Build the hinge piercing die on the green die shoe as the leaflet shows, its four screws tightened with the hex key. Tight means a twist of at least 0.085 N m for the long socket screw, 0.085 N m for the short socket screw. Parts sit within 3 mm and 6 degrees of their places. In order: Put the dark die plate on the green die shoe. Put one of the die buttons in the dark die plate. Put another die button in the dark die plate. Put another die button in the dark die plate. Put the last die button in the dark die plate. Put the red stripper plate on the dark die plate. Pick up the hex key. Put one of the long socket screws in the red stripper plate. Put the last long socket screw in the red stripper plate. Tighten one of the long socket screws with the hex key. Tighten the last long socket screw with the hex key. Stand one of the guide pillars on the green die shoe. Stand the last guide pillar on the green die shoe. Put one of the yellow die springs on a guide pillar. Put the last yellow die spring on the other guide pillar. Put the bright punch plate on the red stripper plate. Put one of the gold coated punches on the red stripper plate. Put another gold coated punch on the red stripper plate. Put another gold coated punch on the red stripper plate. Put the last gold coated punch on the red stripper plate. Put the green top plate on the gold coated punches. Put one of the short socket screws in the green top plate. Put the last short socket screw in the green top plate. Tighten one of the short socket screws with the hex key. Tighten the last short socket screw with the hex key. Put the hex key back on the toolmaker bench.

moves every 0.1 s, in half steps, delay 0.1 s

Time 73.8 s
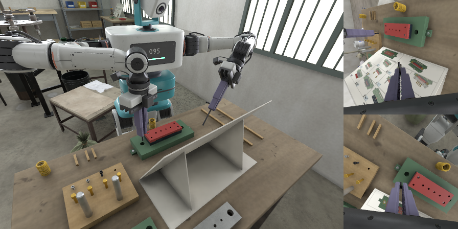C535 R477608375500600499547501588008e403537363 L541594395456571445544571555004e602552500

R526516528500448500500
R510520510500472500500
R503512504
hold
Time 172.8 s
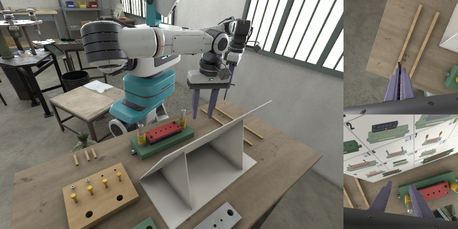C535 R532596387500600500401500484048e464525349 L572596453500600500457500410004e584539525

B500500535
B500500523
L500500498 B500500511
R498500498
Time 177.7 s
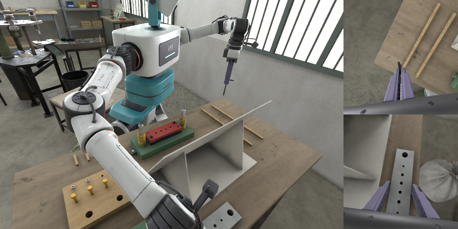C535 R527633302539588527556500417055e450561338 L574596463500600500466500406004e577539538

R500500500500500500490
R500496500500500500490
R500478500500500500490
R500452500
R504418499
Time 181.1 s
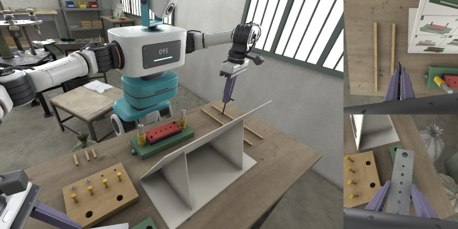C535 R450614288546589508516500401056e397556355 L561596416500600501429500429004e596539482

B503500442
R502490502 B503500452
B502500463
R504490501 B501500475
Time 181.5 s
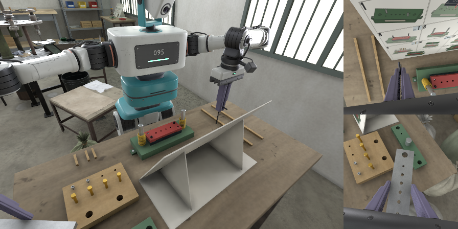C535 R416614294547588499497500400056e378556368 L550596398500600501417500444004e596539458

L503500504 B501500487
R504490501 L503498506
hold
hold
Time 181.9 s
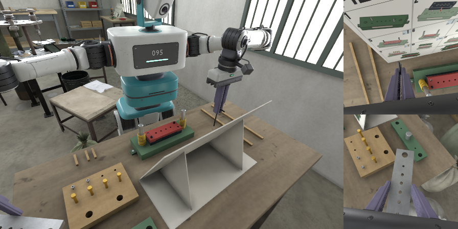C535 R411614295546589497494500400056e373556372 L548596395500600501415500447004e596539452

hold
hold
hold
R503488506500500500500 L503498504500498500500
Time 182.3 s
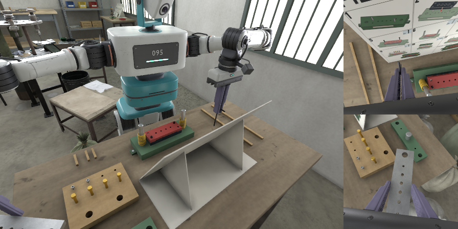C535 R411614295546589497494500400056e373556372 L548596395500600501415500447004e596539452

R517484525500496500500 L511488506500482500500
R537480546500492500500 L523474512500464500500
R557474567498488500500 L534458520498444500500
R568470579500484500500 L543448525498428500500
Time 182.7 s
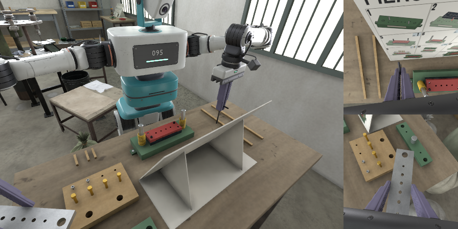C535 R417613302545589499497500400056e370555375 L551592397500600501427500432004e597538454

R571470586500482498500 L547446524500424500500e508472541
R571472584500484500500 L545448522502428500500
R571472584502484500500 L534460518500442500500
R573470586502482498500 L523474512500460498500
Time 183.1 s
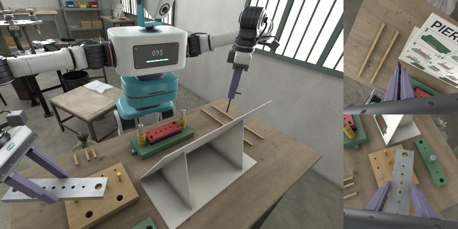C535 R430609318544590503507500400056e364555381 L559582401499600500468500405004e599533463

R573470586502482498500 L512486508500480498500
R571472584502484500500
R570472583502484498500e509490492
R573472584500484498500e512488488
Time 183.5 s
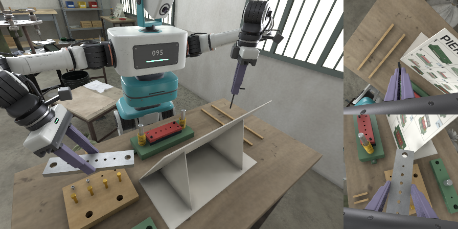C535 R448604339543590510521500402056e363555382 L562579403500600500487500401004e599532465

R573470584500484498500e521488480
R571472584502484498500e524486477
R570472583502484498500
R570472583502484498500
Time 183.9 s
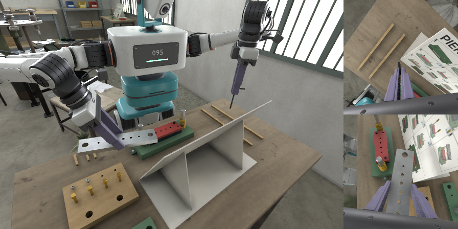C535 R463600357542590515532500405056e367552378 L562579403500600500486500401004e599532465

R573472584502484498500
R573472584502484498500
R572472582501482496500e560476462
R570474583501484496500e562476464
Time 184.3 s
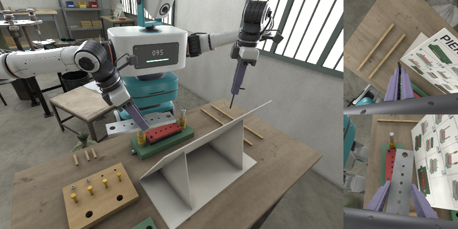C535 R479595376540590520544501410056e377549370 L562579403500600500486500401004e599532465

R570486581501484496500e571476466 L500500500
R565500573503486495500e572486470
R544518549504490497500e549498481
R521526525502492498500
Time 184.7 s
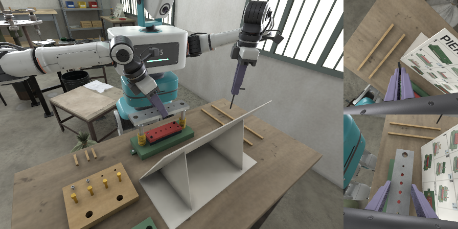C535 R492595391539589524553501415056e393544362 L562579403500600500486500401004e599532465

R505518505
hold
hold
hold
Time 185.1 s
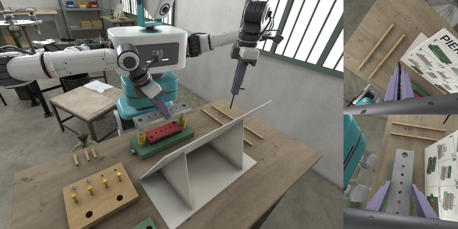C535 R495599394538589526556501417056e396546361 L562579403500600500486500401004e599532465

hold
hold
R500494498
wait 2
R498494500
hold
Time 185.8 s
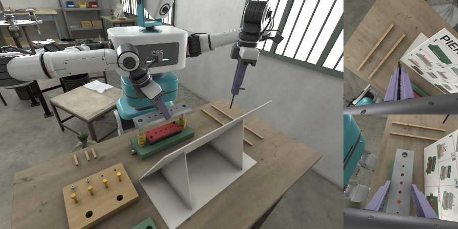C535 R495600394538589526556501417056e396546361 L562579403500600500486500401004e599532465

hold
R500496500
R500502502
R498510502
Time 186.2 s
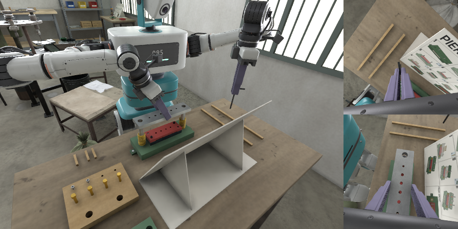C535 R495600394538589526556501417056e396546361 L562579403500600500486500401004e599532465

R498514502
R498508500
R498498500
hold
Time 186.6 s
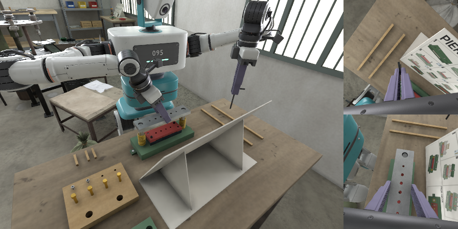C535 R495604394538589526555501417056e396548361 L562579403500600500486500401004e599532465

hold
R500510500
R500528500
R498532500
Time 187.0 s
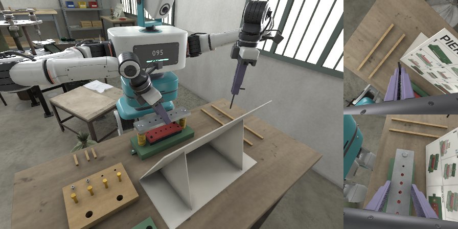C535 R495605394538589526555500417056e396548360 L562579403500600500486500401004e599532465

R498524498
R498510500
hold
R498494500
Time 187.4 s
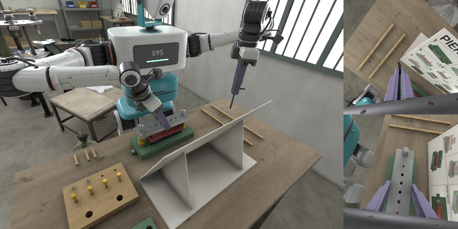C535 R495612394539588526555500417056e396552360 L562579403500600500486500401004e599532465

hold
R500502502500500500520
hold
hold
hold
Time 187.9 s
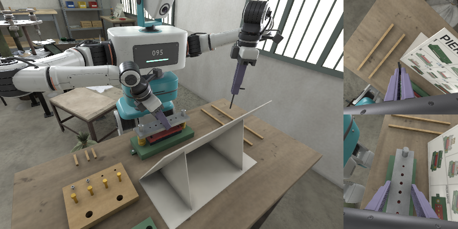C535 R495612394539588526555500417056e396552360 L562579403500600500486500401004e599532465

hold
R498502500
R498498498
R498476498
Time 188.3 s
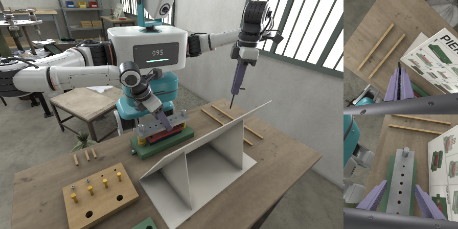C535 R495612394539588526555500417076e396552360 L562579403500600500486500401004e599532465

R493454493498500502500
R467456478494500509500
R440474460490498514500e463474517
R411496447489498516500
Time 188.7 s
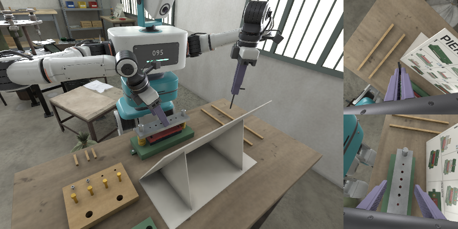C535 R490604391535591523556500417076e394548361 L563579403500600500486500401004e599532465

R391516441487498519500
R393528426486498521500
R408532409486498521500
R443532391486498523500e498500500
